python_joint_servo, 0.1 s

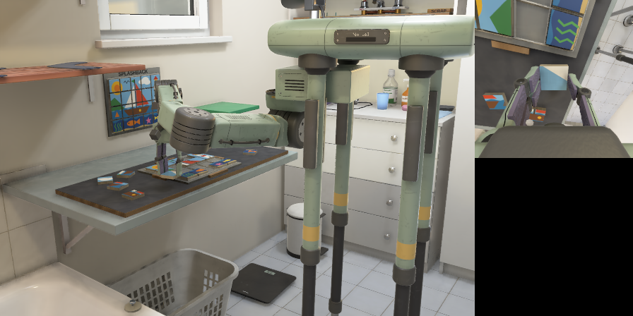R joints -79 97 76 127 -104 -97 38, 584 93 71, 0 0 -100, -100 -4 0, 46. Torso joints 617. Base. Camera -276 1239 490, 46 -85 -26, -88 -47 -2
arm.servo_j([-1.378, 1.688, 1.331, 2.219, -1.812, -1.689, 0.662])
arm.gripper.move(0.046)
torso.move(0.617)
base.move(0.000, 0.000, 0.000)

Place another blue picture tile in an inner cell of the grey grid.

arm.servo_j([-1.227, 1.717, 1.353, 2.164, -1.817, -1.667, 0.636])
arm.gripper.move(0.039)
torso.move(0.618)
